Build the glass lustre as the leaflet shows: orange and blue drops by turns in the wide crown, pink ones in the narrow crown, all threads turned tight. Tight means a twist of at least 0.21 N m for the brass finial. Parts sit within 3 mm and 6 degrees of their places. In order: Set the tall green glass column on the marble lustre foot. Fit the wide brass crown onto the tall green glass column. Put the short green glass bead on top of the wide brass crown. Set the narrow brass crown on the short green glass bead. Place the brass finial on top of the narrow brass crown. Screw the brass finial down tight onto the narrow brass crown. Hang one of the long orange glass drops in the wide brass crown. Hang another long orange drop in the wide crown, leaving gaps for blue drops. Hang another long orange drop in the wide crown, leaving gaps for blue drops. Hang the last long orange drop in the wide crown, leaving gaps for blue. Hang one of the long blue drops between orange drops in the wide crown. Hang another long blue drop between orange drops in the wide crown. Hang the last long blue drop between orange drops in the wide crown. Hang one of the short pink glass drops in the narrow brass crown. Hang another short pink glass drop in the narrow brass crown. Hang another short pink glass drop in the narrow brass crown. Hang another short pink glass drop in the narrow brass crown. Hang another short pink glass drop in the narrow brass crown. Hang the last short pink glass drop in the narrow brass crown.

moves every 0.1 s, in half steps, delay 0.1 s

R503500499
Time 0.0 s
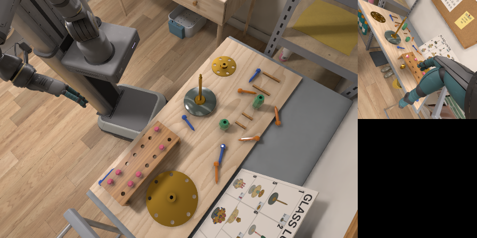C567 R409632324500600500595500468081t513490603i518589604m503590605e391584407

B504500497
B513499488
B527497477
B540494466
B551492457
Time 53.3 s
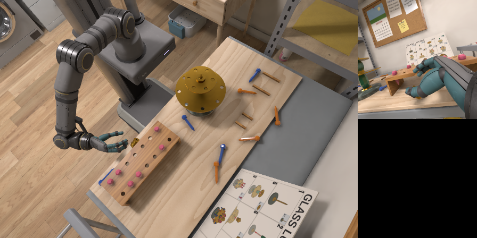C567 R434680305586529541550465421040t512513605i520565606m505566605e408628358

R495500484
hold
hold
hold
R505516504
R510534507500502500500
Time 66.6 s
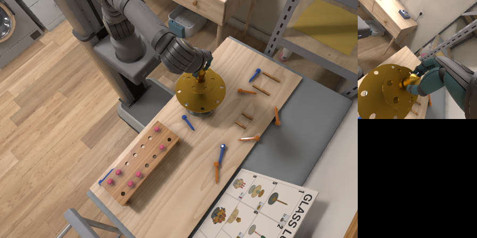C567 R508641349499600500563500577026t513520604i520558605m505559605e446592388

R500498500500530500500
R500500500498560499500t501510498
R500500500498594499500
R500498500498616499500
R501498498500628500500
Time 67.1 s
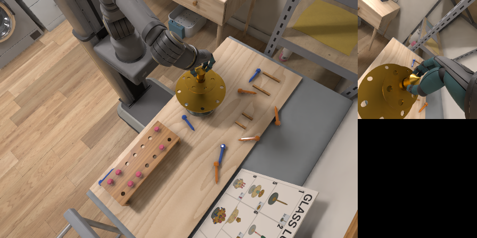C567 R508641350499600500589501546026t513519604i520558605m505558605e442588395

R499500497500630500500
R499500497500628500500
R499500497498626499500
R499500497497622501500
R500500500497618501500e503500543
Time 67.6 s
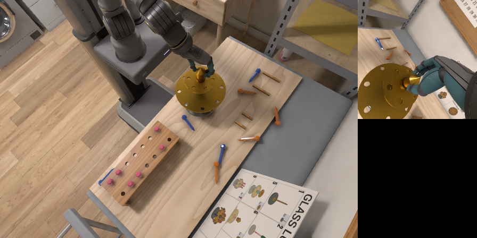C567 R508641350499600501587501451026t513520604i520558605m505559605e432583416

R500500500499616502500
R498502499499618502500
R499502497499622502500
R499500497497626501500
R499498497497630501500
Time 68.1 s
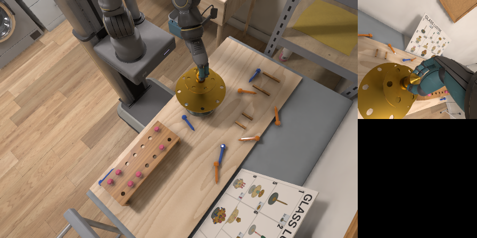C567 R508641350500600502514502401026t513521604i520559605m505560606e435583418

R499498497497634501500
R499500497497626503500
R499500497497612503500
R498500499499570502500t500505499i500497500m500496499
R498500499500508500500t500501500i500501500m500500499
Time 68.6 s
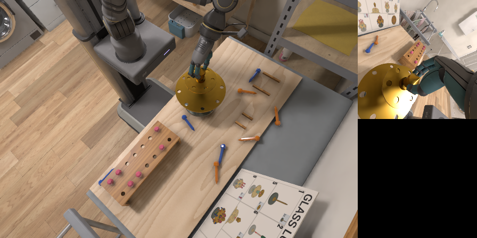C567 R508641349500600500428500431026t513520604i520558605m505559606e449590394

R498498499500446500500t500499500m500501500
R498498499500402500500t500499500i500502500m500502500
R498498499502382501500t500498500i500502500m500503500
R497500501502374501500t500498500i500503500m500503500
R497500501502372501500t500497500i500503500m500504500
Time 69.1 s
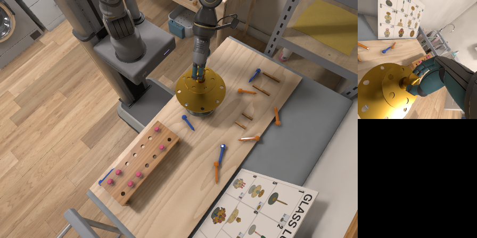C567 R508641349499600501472500404031t514518604i520561605m505562605e442586402

R500500500501374498500t500497500
R501498496501378498500
R502496494499382496500i500501500
R499496496499382497500
R499496496501382498500t499499500
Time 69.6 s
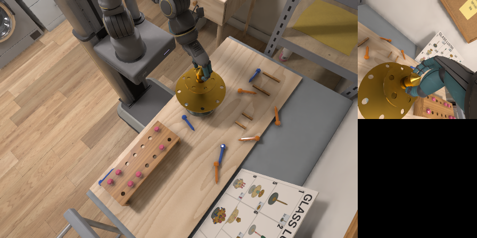C567 R508641350499600501562501422037t513515604i520564605m505565605e433583421

R501498498501378498500
R503500497503376499500
R503500499501372498500
R501500498501370498500
R501500498501370498500
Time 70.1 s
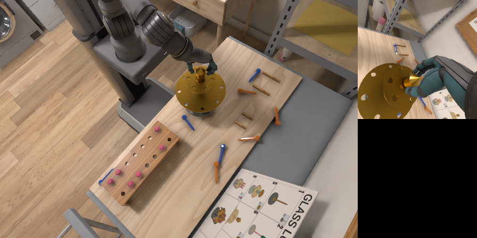C567 R508641350499600500600501505038t513514605i520564605m505565605e435584409

R499500497503372499500
R501500498502374501500t500503500i500497500m500497500
R498500499502388501500t500505500i500495500m500495500
R500502500502408501500t500505500i500495500m500495500
R498500499500442500500t500505500i500495500m500495500
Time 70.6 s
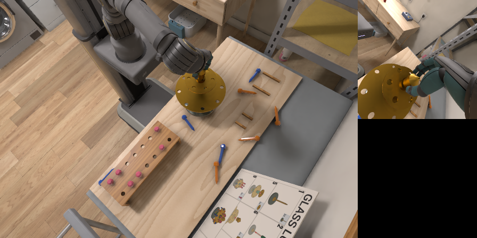C567 R508641349499600500554501584032t513517605i520561605m505562605e446592387

Rt500502500i500499500m500498500
R498498499500494500500t500503499i500498499m500499499
R500500500t500508498i499497499m500497498
Rt500510498i499495499m500495498
R500498500500506500500
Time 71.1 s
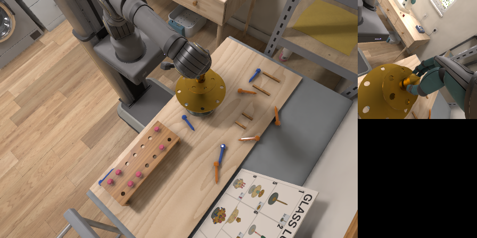C567 R508641349499600500537500593027t513519604i520559605m505559605e450596383

R500498500500528500500t500510498i499495499m500495499
R500498500500558500500
R500498500500590500500
R500498500498612499500t501510498
R501498498498624499500
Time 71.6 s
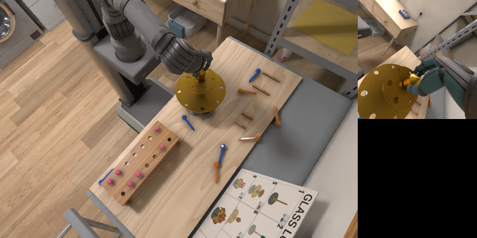C567 R508641350499600500570500572026t512520604i520558605m505559605e446592388

R501500498498628499500
R501500498500628500500
R499500497500628500500
R499500497498626499500
R499500497498622499500
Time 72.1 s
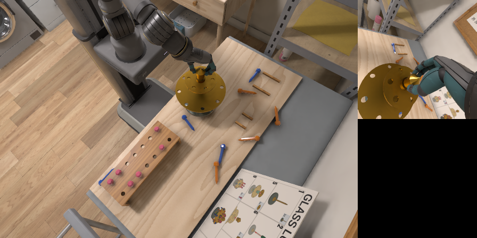C567 R508641350499600501598501481026t512520604i520558605m505559605e435584410

R501498498498620499500e493502555
R501500498499616502500
R501500498499618502500
R499500497499620502500
R499500497497624501500
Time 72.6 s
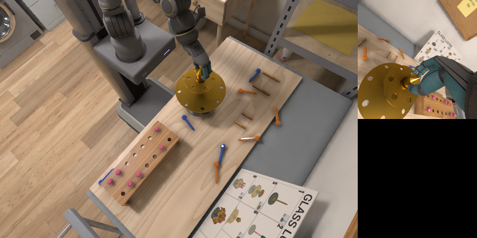C567 R508641350499600501544502410026t512521604i520559605m505560605e433584421

R499500497497626501500
R499498496497628501500
R497498495497630501500
R497500497497620503500
R496500499499604504500
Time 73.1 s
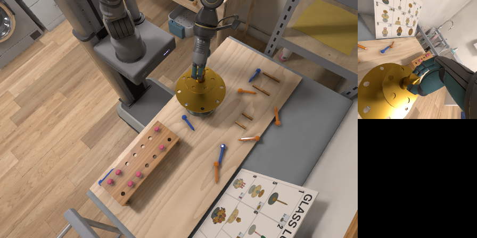C567 R508641349500600501450501413026t513520604i520559605m506559605e443586401

R498500499499554502500t501505499i500498499m500498499
R498500499500494500500t500501500i500501500m500501500
R498498499500434500500t500499500i500502500m500502500
R498498499500398500500t500499500i500502500m500502500
R498498499500380500500t499498500i500502500m500503500
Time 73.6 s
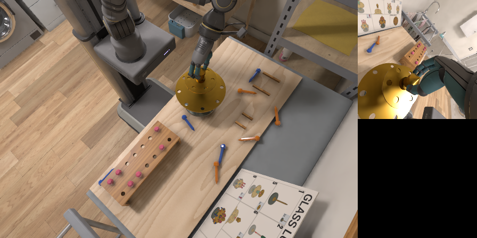C567 R508641349499600500441500419029t513518605i520560605m505561605e449590395

R497500501502372501500t499497500i500504500m500504500
R499500502502372501500t499496500i500503500
R500500500503374499500t500497500
R501496496501378496500
R500494494499380496500
